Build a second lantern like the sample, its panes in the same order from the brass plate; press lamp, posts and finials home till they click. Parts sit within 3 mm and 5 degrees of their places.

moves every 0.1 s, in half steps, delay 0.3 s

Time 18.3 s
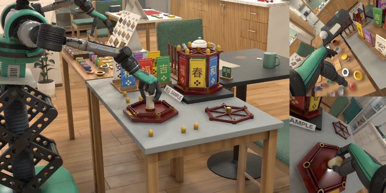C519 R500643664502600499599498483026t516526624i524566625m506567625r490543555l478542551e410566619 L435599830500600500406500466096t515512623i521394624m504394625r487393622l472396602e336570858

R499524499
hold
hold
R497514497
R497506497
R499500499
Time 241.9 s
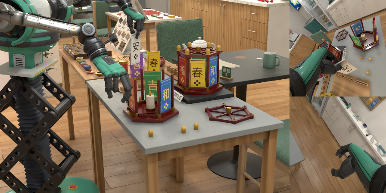C519 R472605559501600498576498435050t515514624i524579625m506580625r490540566l478539559e370535570 L486586736499600499415500552000t515460625i516444626m507455563r490457557l478458551e415546817

L553468397500458497500e583434387
L553468397500458497500e571442379
L553470397499458499500e561454372
L554474398500458500500e552464362
L554476398500458500500
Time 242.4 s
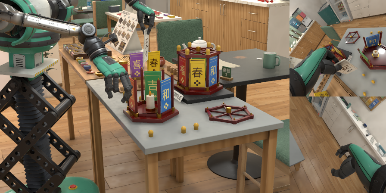C519 R472605559501600498576498435050t515514624i524579625m506580625r490540566l478539559e370535570 L498578713500600499403500523000t515460625i516444626m507455563r490457557l478458551e440527794

L554480398500458497500
L547488405500462497500
L541496417500466497500
L531506441499476499500
L520518466499486499500
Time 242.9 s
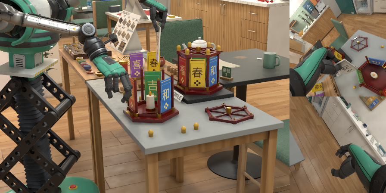C519 R472605559501600498576498435050t515514624i524579625m506580625r490540566l478539559e370535570 L512571684499600499401499483000t515460625i516444626m507455563r490457557l478458551e452520759

L510518487501494499500
L503510497501498499500
hold
L499498501499500499500
hold
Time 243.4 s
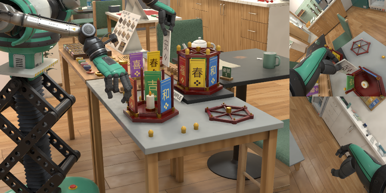C519 R472605559501600498576498435050t515514624i524579625m506580625r490540566l478539559e370535570 L519574670500600499406499465000t515460625i516444626m507455563r490457557l478458551e454524738

hold
L500502500500496497500e497496497
L497508500503494494500e496494493
L496514499503494492500e497496491
L496520499503494492500
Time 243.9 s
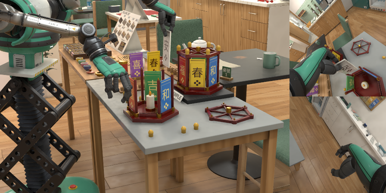C519 R472605559501600499576498435050t515514624i524579625m506580625r490540566l478539559e370535570 L519574670500600498406500465000t515460625i516444626m507455563r490457557l478458551e454524738

L497528500
L499534501
L500546503
L500560500
L500584500e510530496
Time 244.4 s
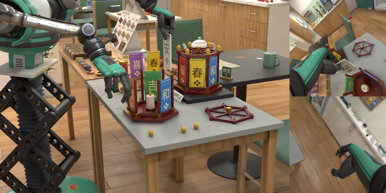C519 R472605559501600499576498435050t515514624i524579625m506580625r490540566l478539559e370536570 L518577670506600500408505461000t515460625i516444626m507455563r490457557l478458551e453524737

L499598499e510534490
L499602501
L499596501
L500576500e511552497
L499556499e508544500
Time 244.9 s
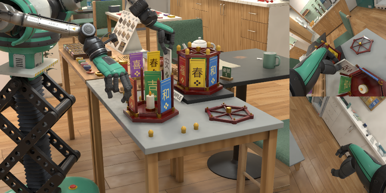C519 R472605559501600499576498435050t515514624i524579625m506580625r490540566l478539559e370535570 L519593670506600500408505460000t515459625i516444626m507455563r490457557l478458551e456531736

L499536501
L499524501
L500512500
hold
L500500500
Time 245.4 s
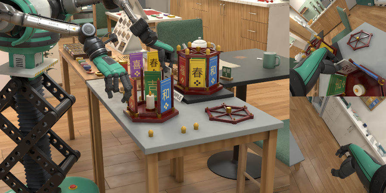C519 R472605559501600499576498435050t515514624i524579625m506580625r490540566l478539559e370535570 L519613670506600500408505460000t515459625i516444626m507455563r490457557l478458551e458541735

hold
hold
L499500501
L501502501
L501504501
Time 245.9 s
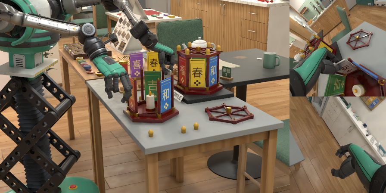C519 R472605559501600499576498435050t515514624i524579625m506580625r490540566l478539559e370535570 L519615670506600500408505460000t515459625i516444626m507455563r490457557l478458551e458542734

L501504501
L500506500
L500510500
L500512500
L499512501
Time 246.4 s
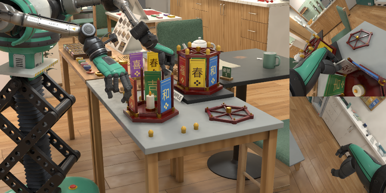C519 R472605559501600499576498435050t515514624i524579625m506580625r490540566l478539559e370535570 L519616670506600500408505460000t515459625i516444626m507455563r490457557l478458551e458543734

L499510501
L500508500
hold
hold
hold
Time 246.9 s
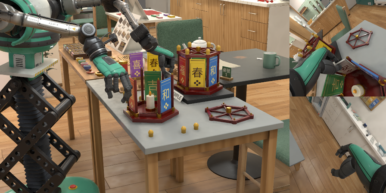C519 R472605559501600499576498435050t515514624i524579625m506580625r490540566l478539559e370535570 L519619671506600500408505460000t515459625i516444626m507455563r490457557l478458551e458545734

L497502500501496499500
L497506500501492499500
L497508500
L500506500
hold
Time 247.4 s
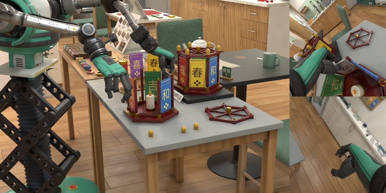C519 R472605559501600498576498435050t515514624i524579625m506580625r490540566l478539559e370535570 L519620670506600501409506459000t515459625i516444626m507455563r490457557l478458551e458545734

Lt501493498i501507498
Lt500498499i500502499
Lt500501500i500499500
Lt500501500i500499500
Lt500502500i500498500
Lt500502500i499498500
Lt500506500i499495500m500500502r500501501l500501501
Li500497500m500499504r500502504l500500503
